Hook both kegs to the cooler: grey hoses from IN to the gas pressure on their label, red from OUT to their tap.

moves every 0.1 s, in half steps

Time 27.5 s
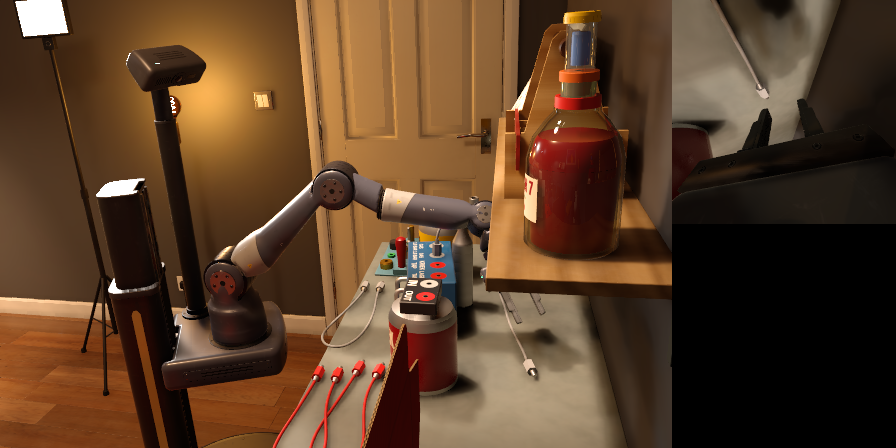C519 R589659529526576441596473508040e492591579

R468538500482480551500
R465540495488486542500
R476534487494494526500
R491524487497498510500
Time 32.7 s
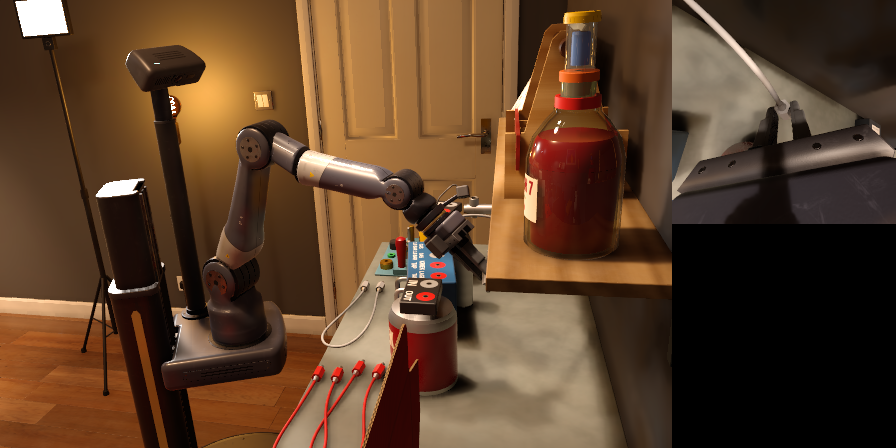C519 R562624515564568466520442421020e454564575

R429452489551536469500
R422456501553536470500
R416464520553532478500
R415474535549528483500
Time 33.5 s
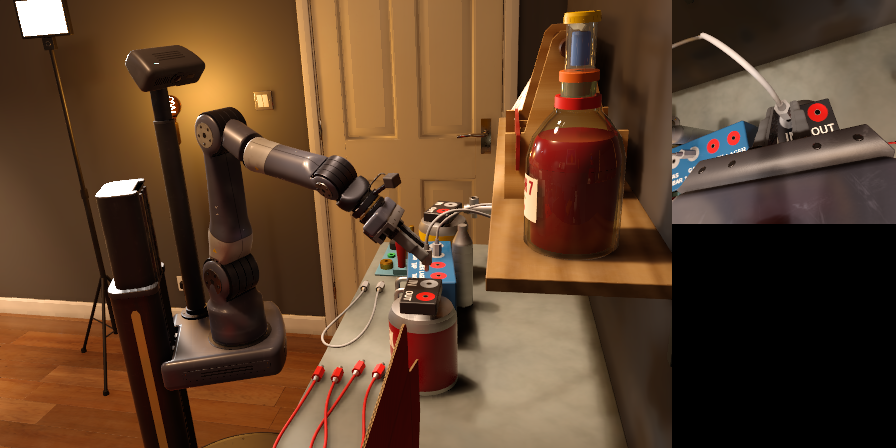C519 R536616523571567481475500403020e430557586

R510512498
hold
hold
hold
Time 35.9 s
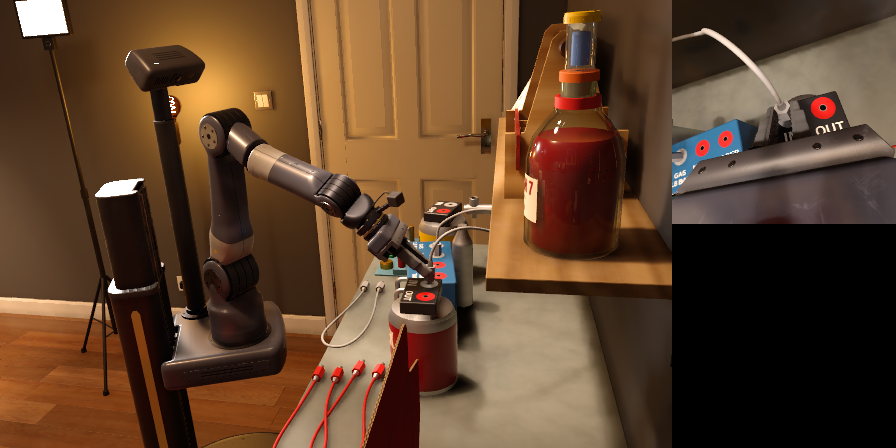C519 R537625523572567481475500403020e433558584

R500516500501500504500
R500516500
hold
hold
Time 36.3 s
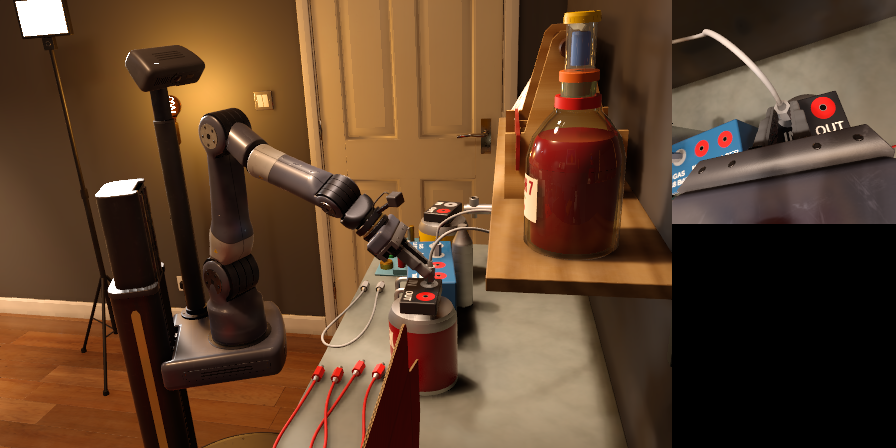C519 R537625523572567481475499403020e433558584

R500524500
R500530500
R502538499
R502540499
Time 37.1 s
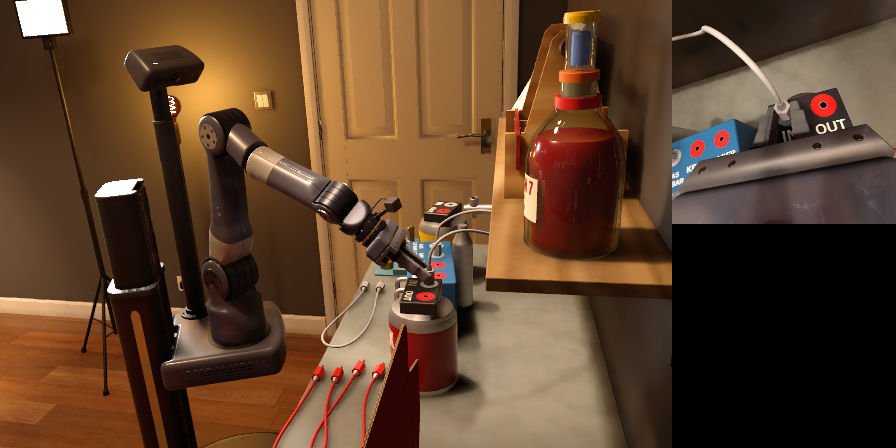C519 R537627523574565480475499403020e433558584

hold
R504528499
R504516499
R504506499
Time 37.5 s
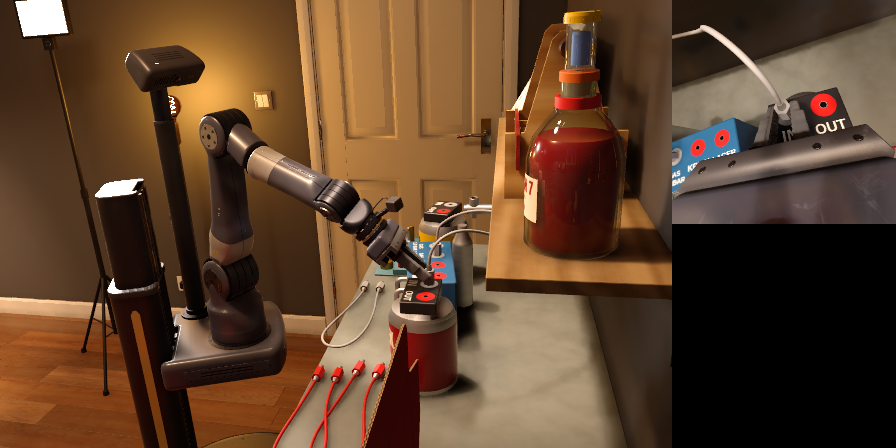C519 R537627523572567481475500403020e433558584

R504498499
hold
R503496498
hold
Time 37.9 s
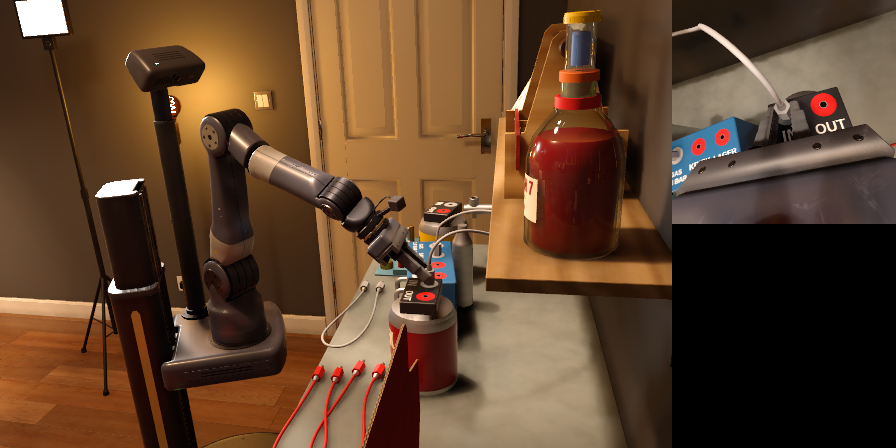C519 R537627523570569482475500403020e434558584

hold
R500500500500500500500
hold
hold
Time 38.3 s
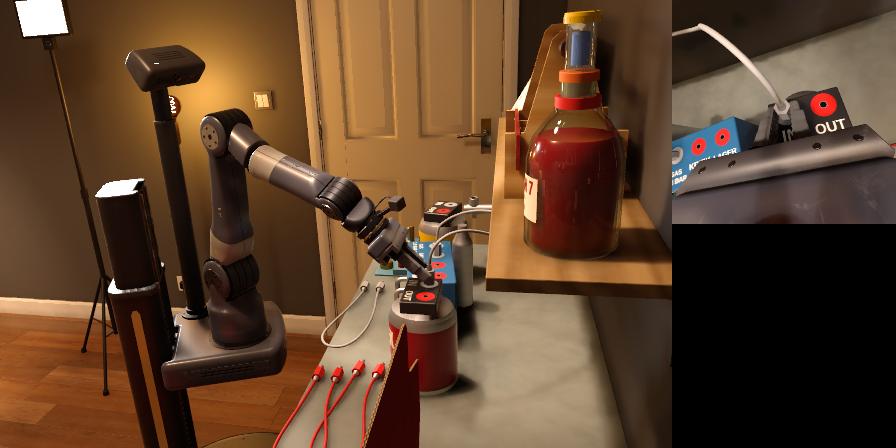C519 R537627523571569482475500403020e434558584

hold
R500500500500500500513
hold
hold
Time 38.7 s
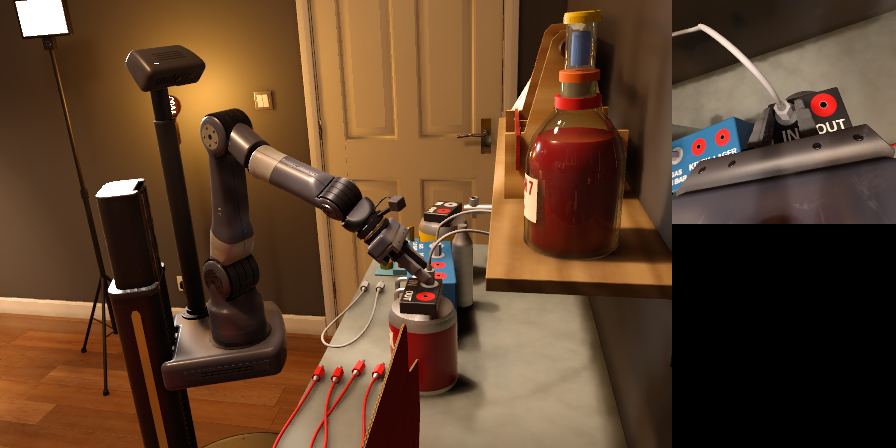C519 R537627523571569482475500403033e434558584

hold
R498496501
R494488502
R482476505
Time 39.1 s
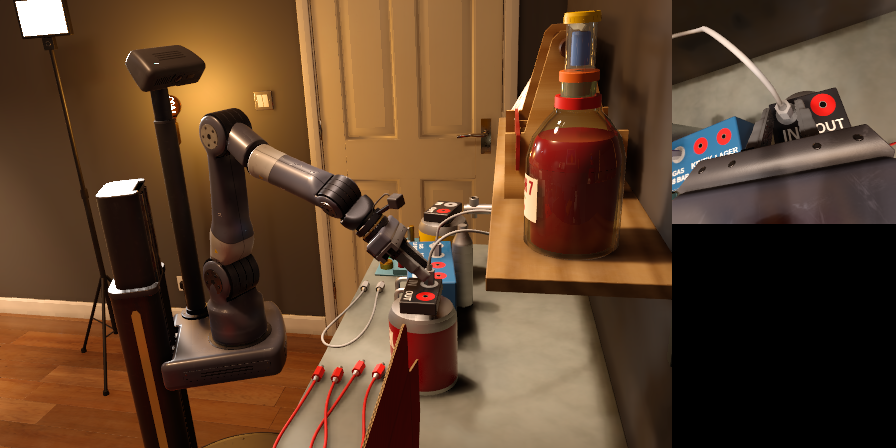C519 R536625524570569482475500403033e433558584

R466464514502502499500
R456468531512510499500
R461496559529522499500
R470524579540532499500
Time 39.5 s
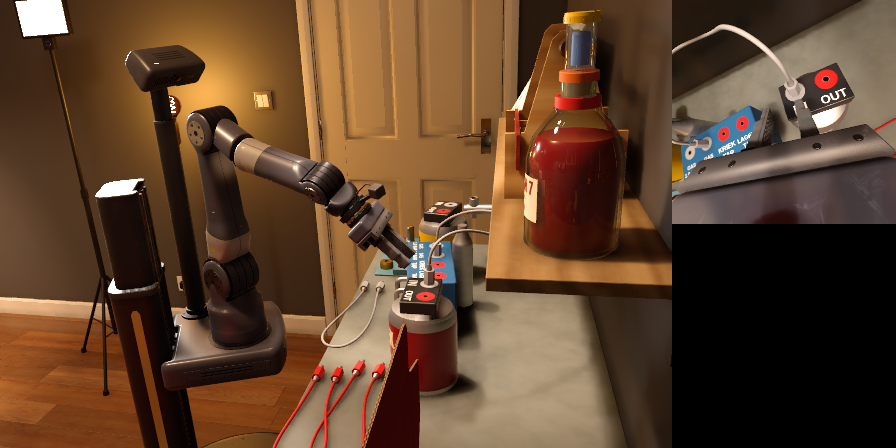C519 R528622533569570484464514408033e424557591

R475538586545536498500
R476542588546536499500
R476544588547534504500
R474546589547534508500
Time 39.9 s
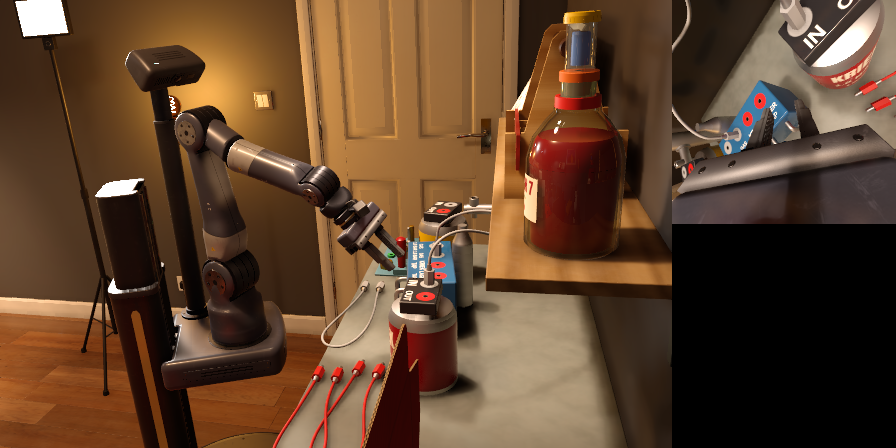C519 R522631552564576491441541430033e417557597

R473548590549532510500
R472546588547530511500
R469546588546528517500
R470546587545526519500
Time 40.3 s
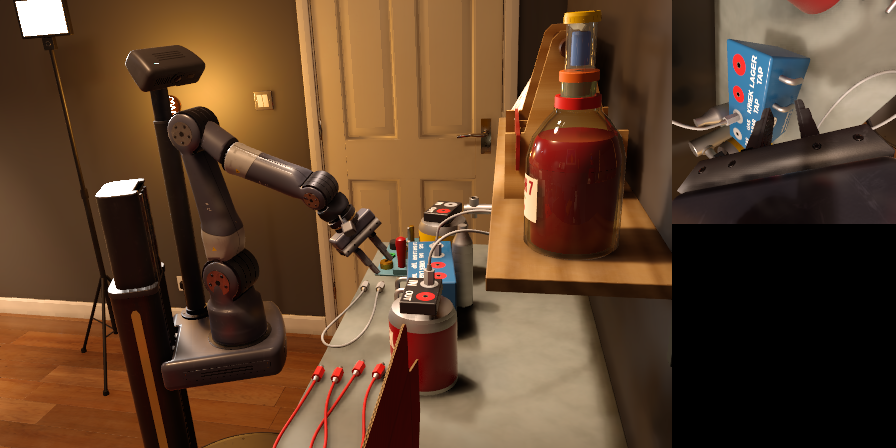C519 R516641572555584504424552462033e412557597

R470548587545526522500
R469546585546526524500
R470546587548524527500
R474544584548522530500
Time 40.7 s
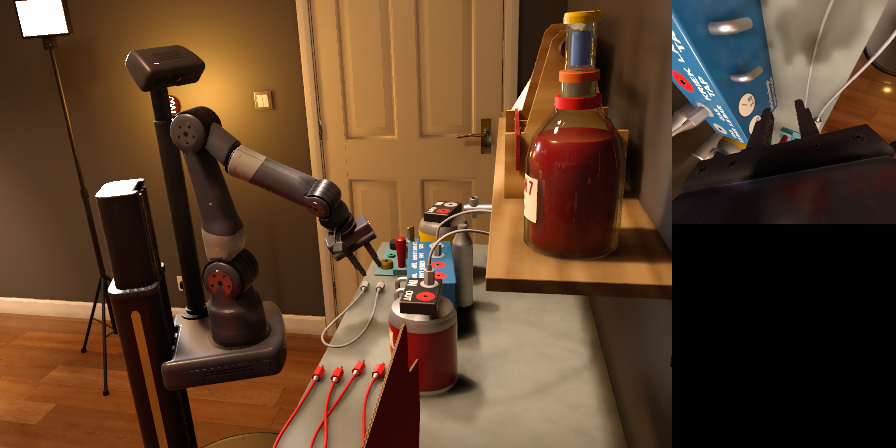C519 R509651591541588525410543495033e414557596

R476542580547522533500
R478538574546520534500
R482538571545516537500
R485538566541514535500
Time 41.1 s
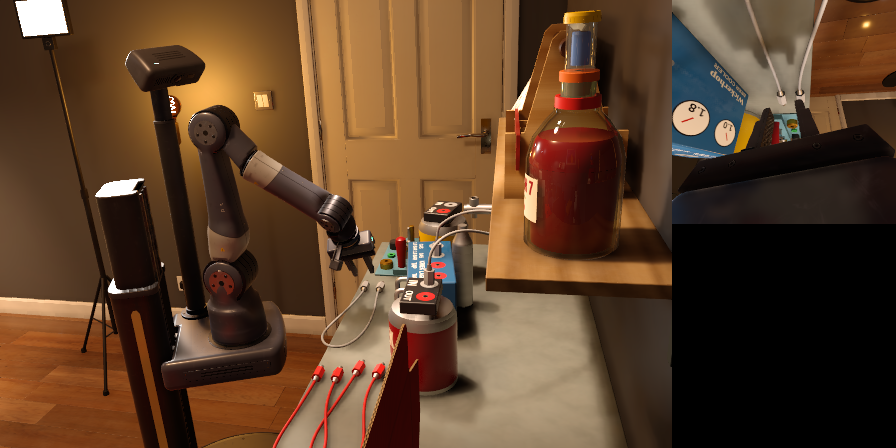C519 R504660607523584549403515518033e425557593

R489540561534510528500
R494538551524506520500
R500530534512504511500
R503518518
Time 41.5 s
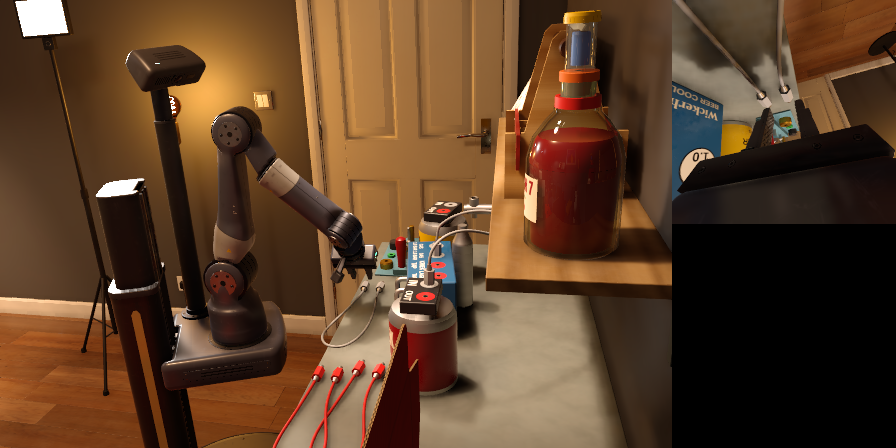C519 R504667616515579560403500525033e438558590

hold
R500502500
hold
hold
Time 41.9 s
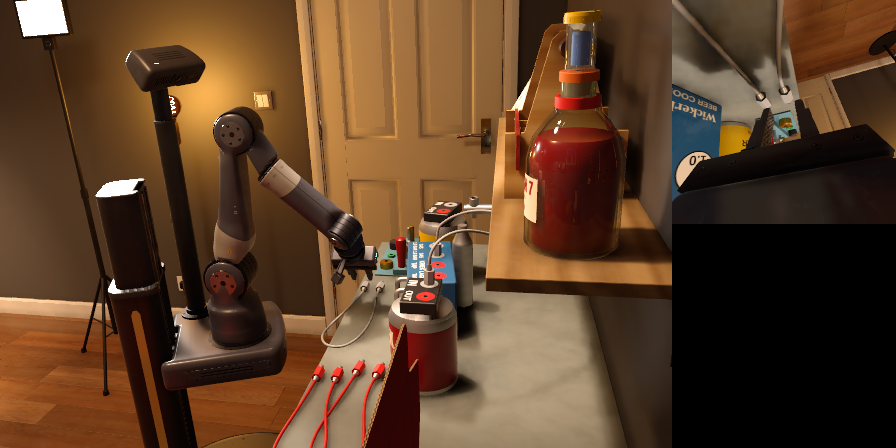C519 R504668617515579560403500524033e439558590

hold
hold
hold
R499506506500500500497
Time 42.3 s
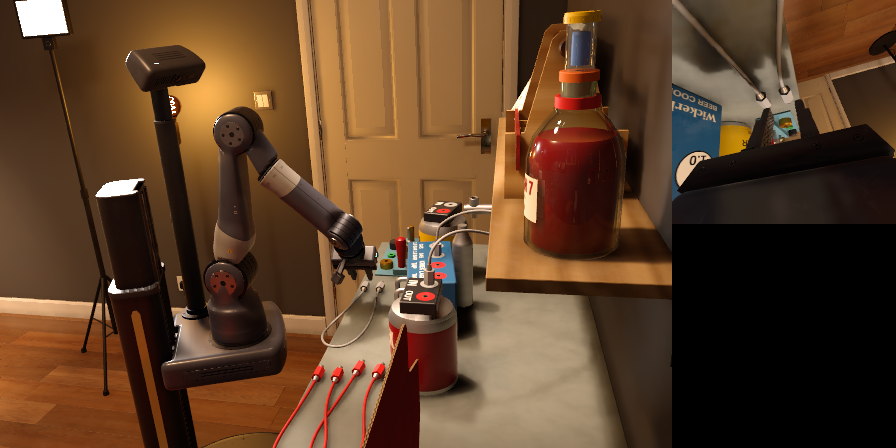C519 R504668617515579560403500524033e439558590

R499516513
R500526522
R504534527
R505536528
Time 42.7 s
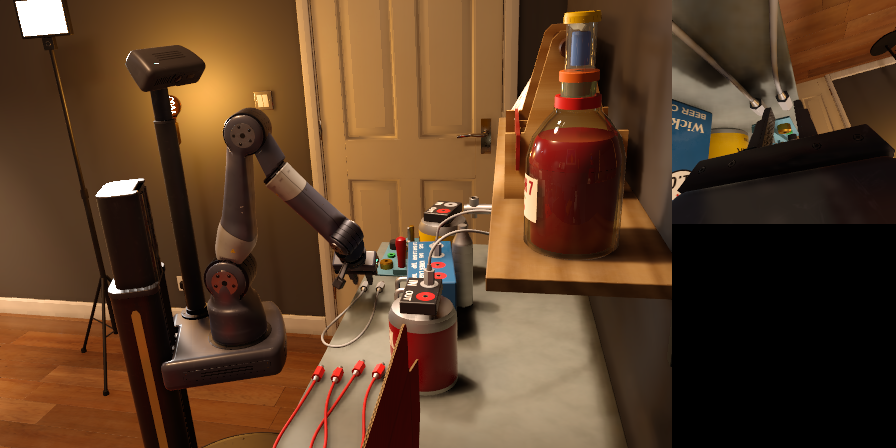C519 R504674622515579560403500524030e444559591

R504532524
R503524518
R502516513
hold
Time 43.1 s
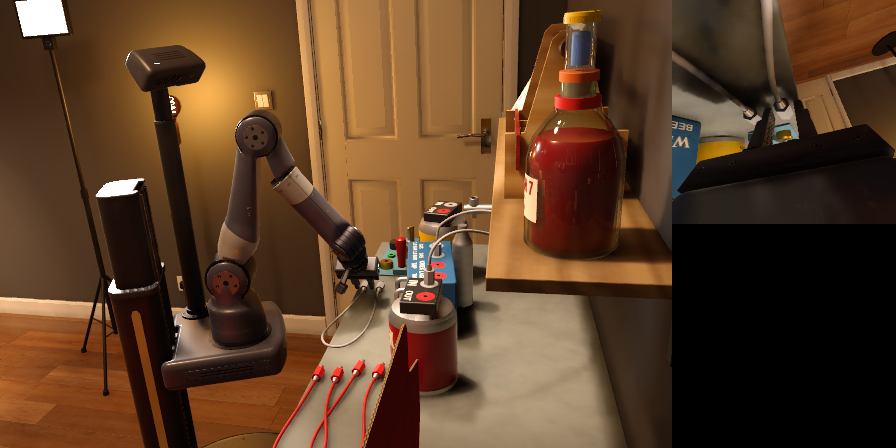C519 R505679626515579559403500524030e450561592

R500502500
hold
R500500500
R500498500500500500470
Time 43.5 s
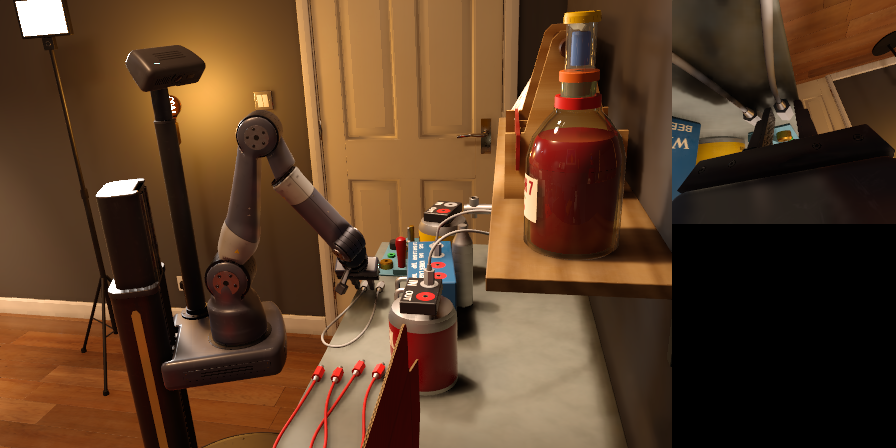C519 R505679626515579559403500525029e451561592

hold
hold
hold
hold
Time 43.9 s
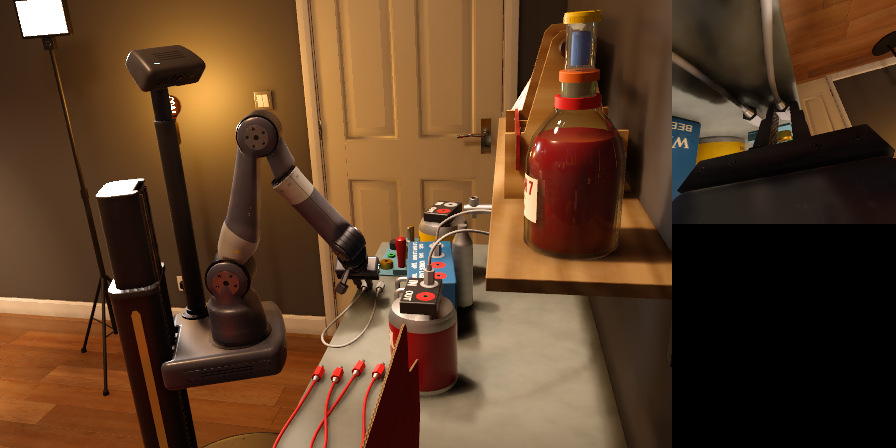C519 R505679625515579559403500525019e451561592

hold
R498490497
R498476494
R499452488496502498500
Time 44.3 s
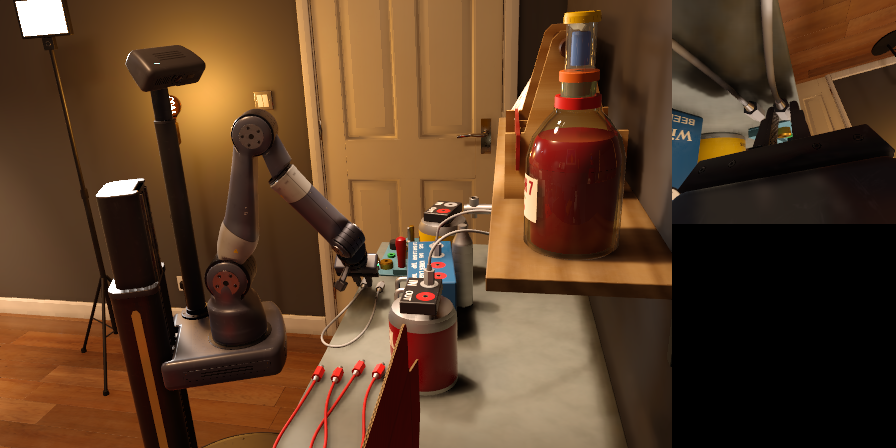C519 R505675625515579559403500525019e448560592

R500432483493504497500
R507414475485508493500
R514406468476512487500
R516402467471516483500
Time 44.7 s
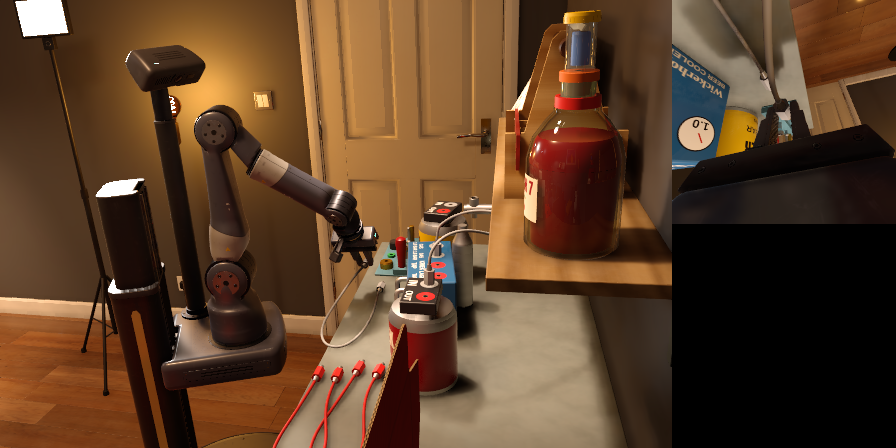C519 R507657619525585547405511531019e427557593

R517400469471516483500
R519398479471512479500
R517396493468504476500
R514398512468496476500
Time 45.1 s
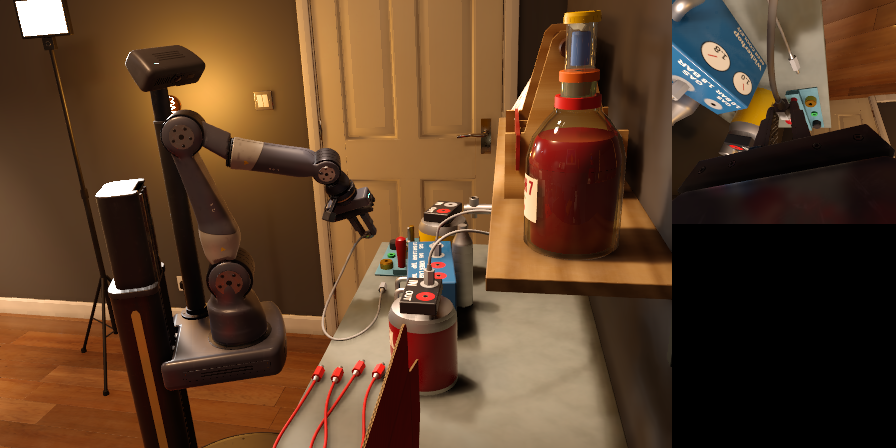C519 R511635616541588525411533531019e408558592

R513400530466488475500
R512406545466480475500
R511412554464476476500
R512420560463472479500
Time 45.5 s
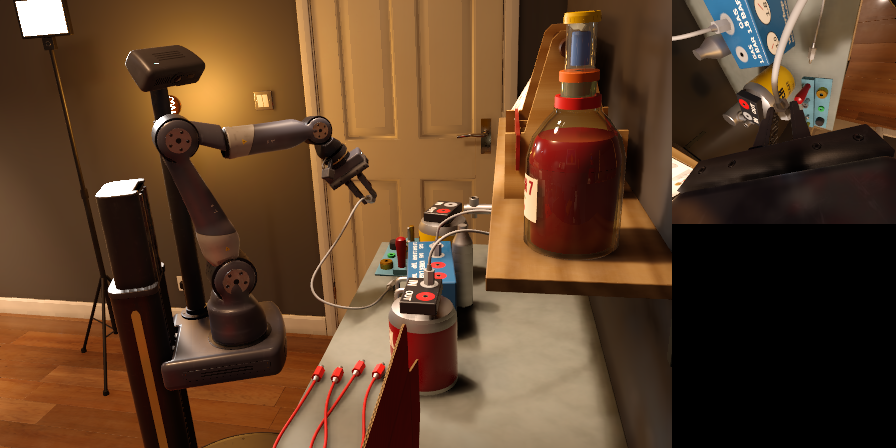C519 R513615626554583509416554505019e404559586

R517424566460468481500
R530434567454466483500
R544446562449466482500
R564466553445466487500
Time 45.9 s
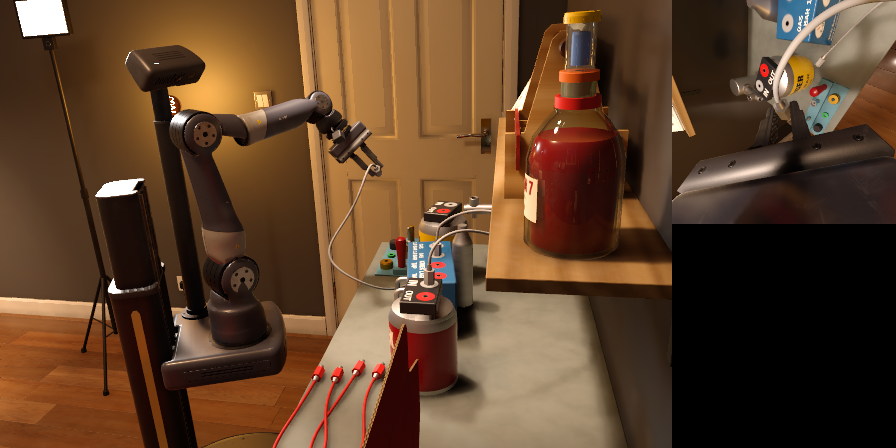C519 R520601640564577495427559464019e415557588

R578486541443468491500
R591506529443470496500
R596520516446474499500
R601530508447478501500
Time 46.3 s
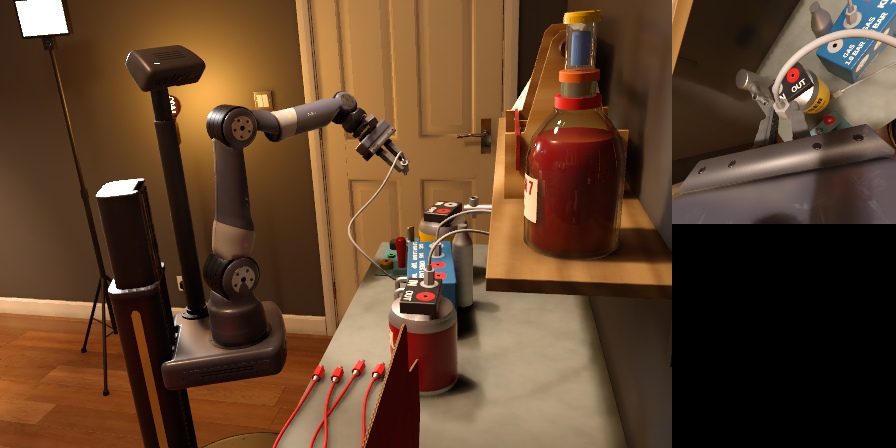C519 R540604646568570478440536429019e433558603

R597534503451480503500
R592538502455482505500
R588538500459484504500
R577536495466488504500
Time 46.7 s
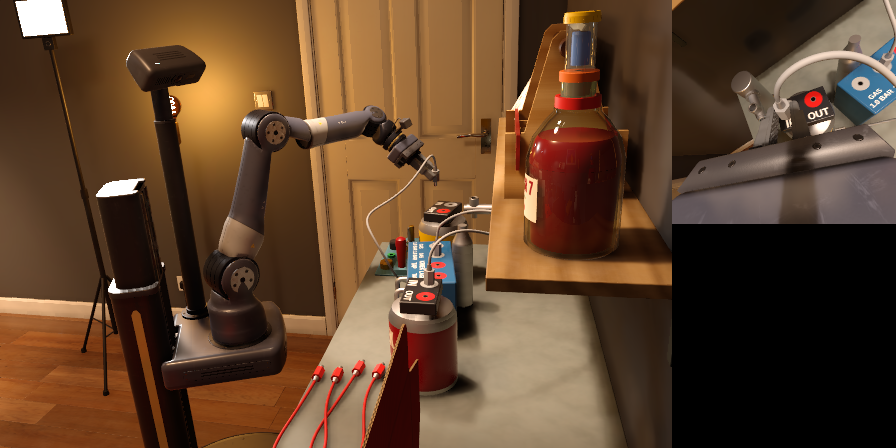C519 R561612647569563465449508414019e451564615

R562532488478492503500
R540526487488496501500
R522518490
R508508494500498500500
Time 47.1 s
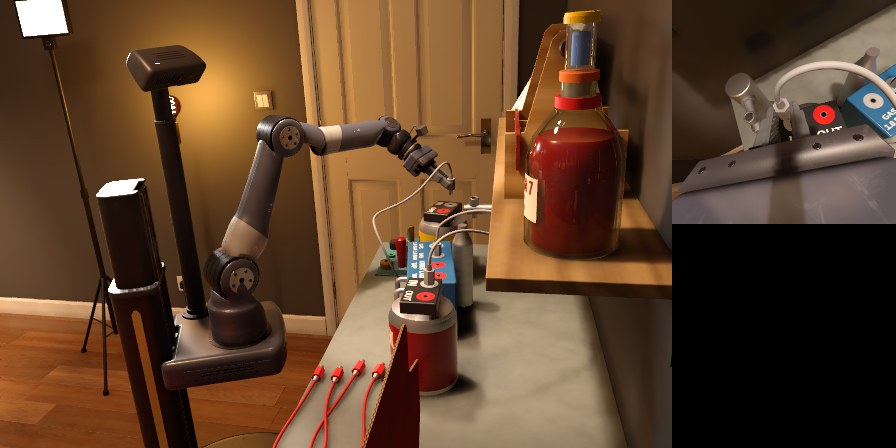C519 R569618645570561462452500412019e459568619

hold
hold
hold
hold
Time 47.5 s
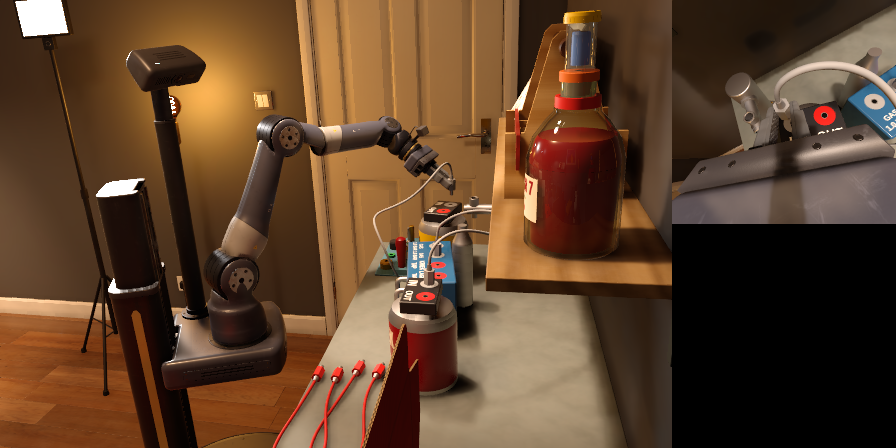C519 R569618645570561463452501412019e459568619

hold
hold
hold
hold
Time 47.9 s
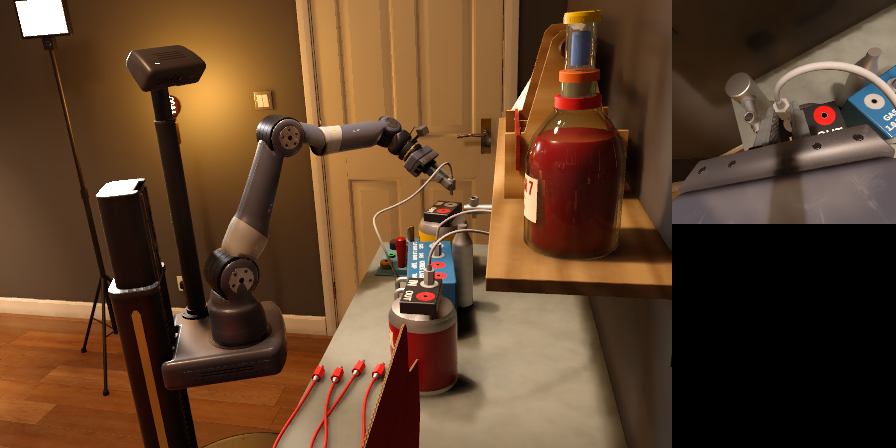C519 R569618645570561463452501412019e459568619

R498498497
R497496495
hold
hold
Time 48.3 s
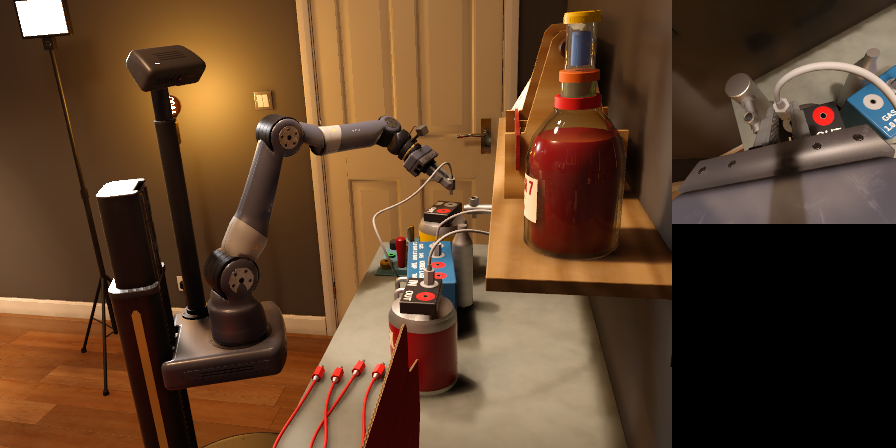C519 R569617645570561463452501412019e459568619

R499500498
R499502498
R497512495
R495524493498500501500
